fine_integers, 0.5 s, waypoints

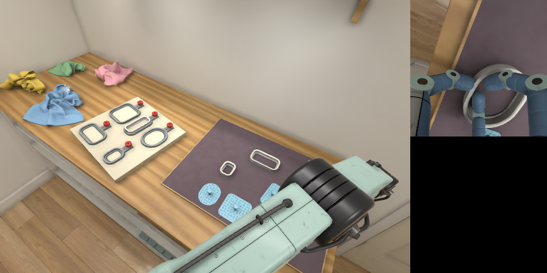R 550 -299 839, -13 10 -99, 10 99 8, 16, tips 0 -15 133, 14 9 132, -14 8 132. Base. Camera 81 -90 1551, 60 34 -72, 53 -85 4
55015,-29906,83912,-1389,-29987,-1362,1603,0,-1529,13289,1435,856,13248,-1392,798,13233,0,0,0

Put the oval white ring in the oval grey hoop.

55016,-29900,83915,-1389,-29986,-1364,488,0,-1431,13222,672,380,13213,-698,401,13244,0,16,0
